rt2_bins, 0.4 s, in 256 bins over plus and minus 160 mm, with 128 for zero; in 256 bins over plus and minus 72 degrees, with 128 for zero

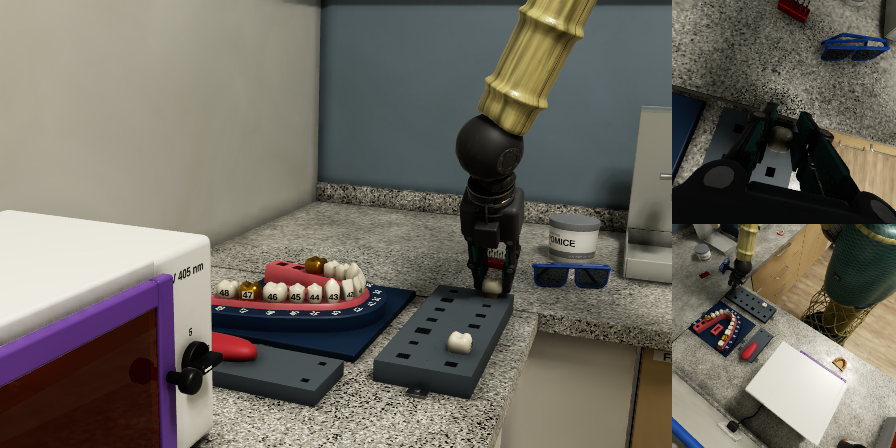R 674 -361 65, 18 -47 -86, -93 -37 0, 28. Base. Camera 117 578 380, 67 -71 -23, -72 -69 2

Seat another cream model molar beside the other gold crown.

0 142 136 170 128 128 137 255 128 128 128
